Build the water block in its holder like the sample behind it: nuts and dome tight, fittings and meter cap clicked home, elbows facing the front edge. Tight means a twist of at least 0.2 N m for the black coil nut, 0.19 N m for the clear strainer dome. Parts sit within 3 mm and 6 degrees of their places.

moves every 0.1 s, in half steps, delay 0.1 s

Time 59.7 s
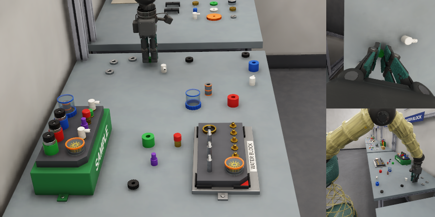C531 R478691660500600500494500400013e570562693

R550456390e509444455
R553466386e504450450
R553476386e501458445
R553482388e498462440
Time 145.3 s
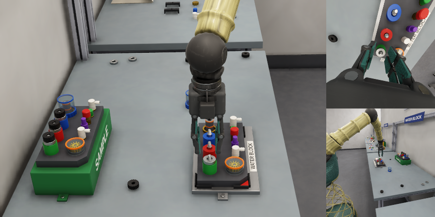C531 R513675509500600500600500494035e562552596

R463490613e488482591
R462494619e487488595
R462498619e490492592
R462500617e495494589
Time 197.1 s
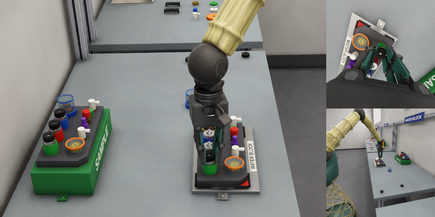C531 R516682499500600499402500519023e589547556

R497500505502596500500e508502491
R497500505502568500500e498502500
R497500505502530500500
hold
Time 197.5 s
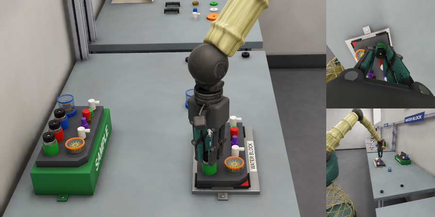C531 R516682499500600499423500563023e590547555

hold
R500500500500500500500
hold
hold
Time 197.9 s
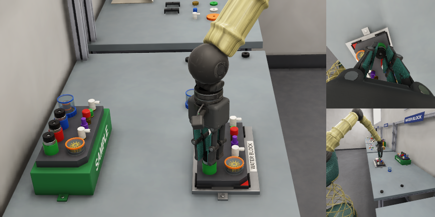C531 R516682499499600499424500565023e590547555

hold
R500500500500500500500
hold
hold
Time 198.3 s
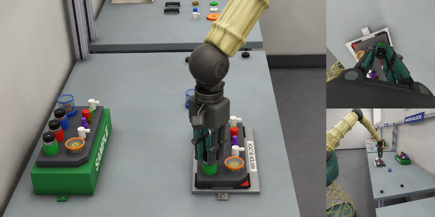C531 R516682499499600500424499565023e591547554

hold
R498500502500450498510
R497500504502402498507
R497500505500388498500e447500561
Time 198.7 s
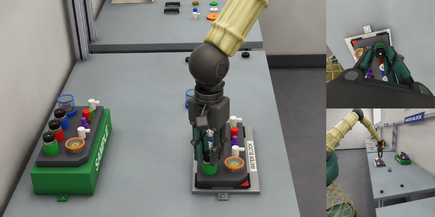C531 R516682500499600500406499535033e586547559

R500500502500388500500
R502500500500388500500e449508563
R502500498500388500500
R500500500498390500500
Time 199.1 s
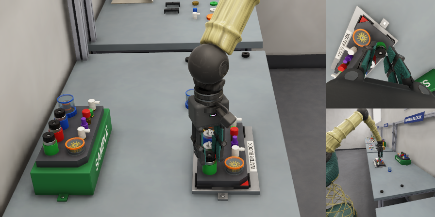C531 R516682500499600500412499453031e576549572

R500500500500390498500e452520558
R502498498500390500500
R502500498500390500500
R502500498500390500500e455530552
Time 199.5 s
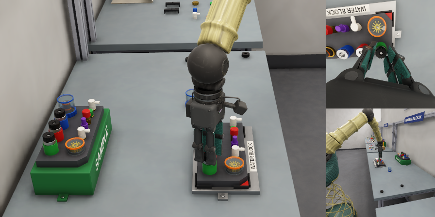C531 R516681500499600500476500403030e566553583

R502500498500390500500
R498500500500390500500
R500500500500390500500e463538544
R500500498500390500500
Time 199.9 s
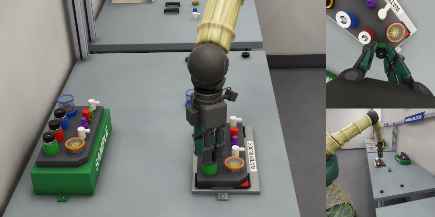C531 R516681500499600500556501417031e557561593

R500500500500390500500
R502500500500390500500e470540537
R502500500500390500500
R500500500500390500500
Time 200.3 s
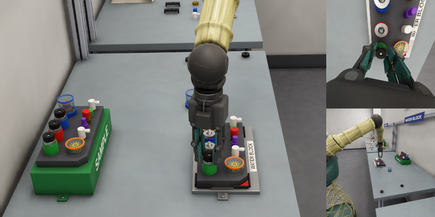C531 R516682500499600500599501486031e551569601

R500498498500390500500e476538528
R502500498500392500500
R500502500500394500500
R500500500500394500500e484534521
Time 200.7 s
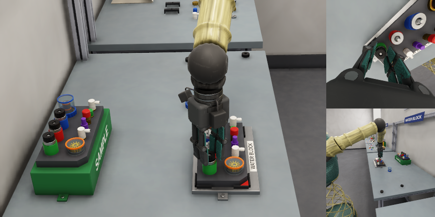C531 R516682500500600501578500563030e546576606

R500498498500394500500
R500500500500394500500e484536519
R500500500500396500500
R502502500500396500500
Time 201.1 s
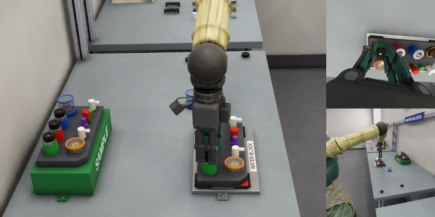C531 R515682500500600501509499600031e543584610

R502500498498396500488e489528514
R500500500500450500500
R500500502500536500500
R500500500500590500500e509476494
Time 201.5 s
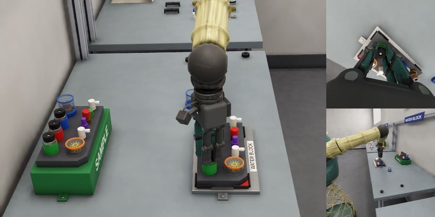C531 R516682500500600500479500598024e542586611

R500500500500608500500
R500500500500610500494e513470486
R500500500500608500500
R500500500500608500500e514470482
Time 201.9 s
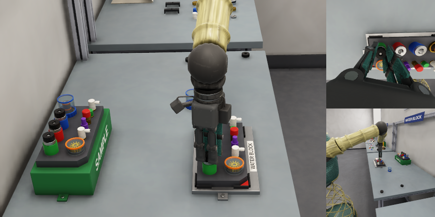C531 R516682500500600500556500583023e545579608

R500500500502608500500
R500500500502606498500e516468479
R500500500500606498500
R500500500500608498500e522464474
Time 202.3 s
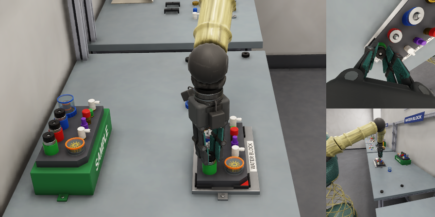C531 R516682500500600500599501517023e549572604

R500500500502610498500e522468472
R500500500502612498500
R500500500500612498500
R500502502500612500500e529464465
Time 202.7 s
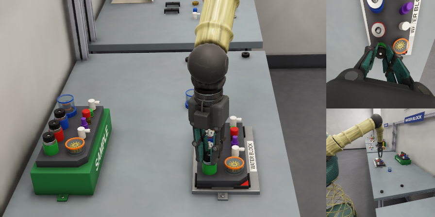C531 R516682500500600500578500438023e554564597

R498502502502612500500
R498502502502612498500e533468458
R498502502502612498500
R498502502502612500500e540466453
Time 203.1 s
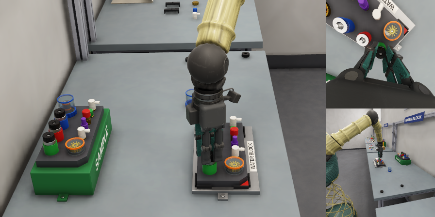C531 R516682500500600500505500400023e561557588

R498502502502612500500
R498502502502612500500
R498502502502612500500e548476444
R498502502502612500500
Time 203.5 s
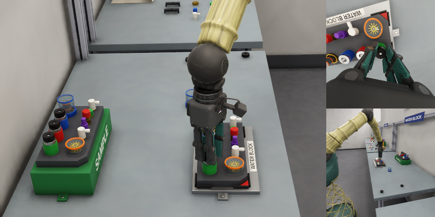C531 R516682500500600499429499430023e571551578

R497502504504614501500e549484440
R497502504504610501500
R497502504502594500500
R497502504502578500500
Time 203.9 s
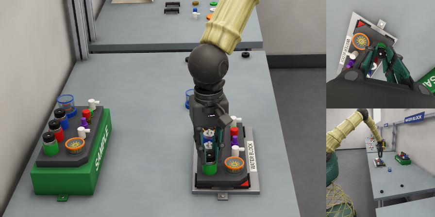C531 R516682499500600499400500501023e580547566

R497502504502560500500
R497502504502542500500
R497502504502522500500
hold
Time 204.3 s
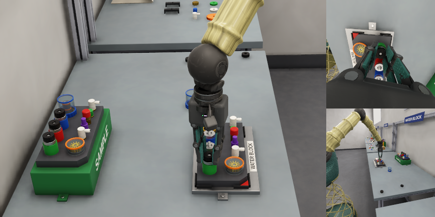C531 R516682499500600500405500532024e585547561

R497500504502504502500
Re500500502
hold
hold
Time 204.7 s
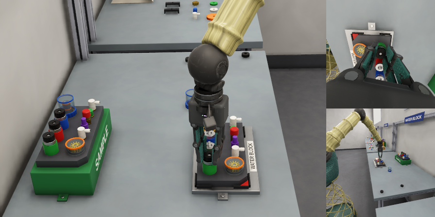C531 R516682499500600500405500533024e584547562

R500500500500500500500
hold
hold
hold
R500500500
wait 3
R500500500500500500510
R500500500500500500507
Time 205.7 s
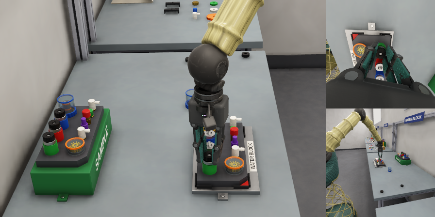C531 R516682499500600500406500533024e584547562

hold
hold
hold
R500484500
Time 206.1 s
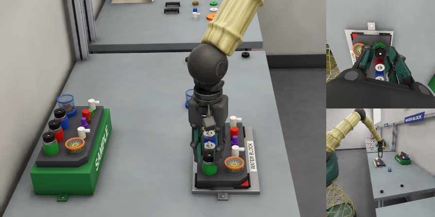C531 R516682499500600500406500533034e584547562

R497464504502502500500
R498456518502490500500
R500466539500472500500
R499476569498446500500
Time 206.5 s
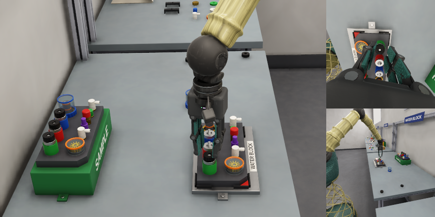C531 R516675502499600501404499527031e586542566

R497486599500424500500e462464611
R497492618500410500500e453470631
R498498622500404498500e454480638
R498500622500404498500e458488640
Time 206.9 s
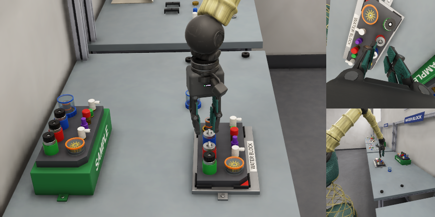C531 R515672524499600500405499469031e577535593

R498502622500404500500e461496645
R498504622500404500500e466504648
R498504622502404500514e473514648
R498506622502404500500e478520651
